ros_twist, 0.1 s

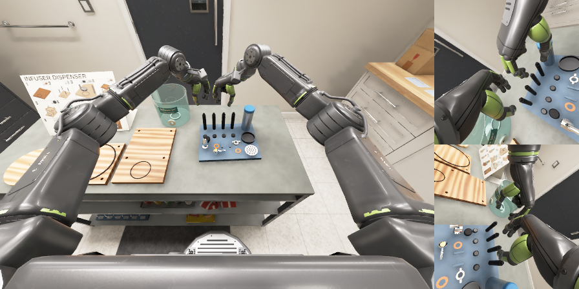R 640 -28 221, 0 0 -100, 53 85 0, 40, tips 15 19 124, 24 74 125, 6 74 125, -10 40 66, -21 39 60. L 663 70 215, 0 1 -100, -84 54 1, 39, tips 15 -20 124, 24 -74 125, 7 -74 125, -10 -40 66, -21 -39 60. Base. Head 0 52. Camera 103 -1 602, 62 0 -79, 0 -100 0

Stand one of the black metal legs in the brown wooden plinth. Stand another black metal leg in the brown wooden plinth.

right_twist: {linear: {x: -0.004, y: 0.003, z: 0.002}, angular: {x: 0.00, y: 0.00, z: 0.00}}
right_gripper: {position: 0.040}
right_thumb: {thumb_x: 0.000, thumb_y: 0.000, thumb_z: 0.000}
right_index: {index_x: 0.000, index_y: 0.000, index_z: 0.000}
right_middle: {middle_x: 0.000, middle_y: 0.000, middle_z: 0.000}
right_ring: {ring_x: 0.000, ring_y: 0.000, ring_z: 0.000}
right_little: {little_x: 0.000, little_y: 0.000, little_z: 0.000}
left_twist: {linear: {x: -0.004, y: 0.003, z: 0.002}, angular: {x: 0.00, y: 0.00, z: 0.00}}
left_gripper: {position: 0.040}
left_thumb: {thumb_x: 0.000, thumb_y: 0.000, thumb_z: 0.000}
left_index: {index_x: 0.000, index_y: 0.000, index_z: 0.000}
left_middle: {middle_x: 0.000, middle_y: 0.000, middle_z: 0.000}
left_ring: {ring_x: 0.000, ring_y: 0.000, ring_z: 0.000}
left_little: {little_x: 0.000, little_y: 0.000, little_z: 0.000}
cmd_vel: {linear: {x: 0.000, y: 0.000}, angular: {z: 0.00}}
head: {pan: 0.00, tilt: 0.00}
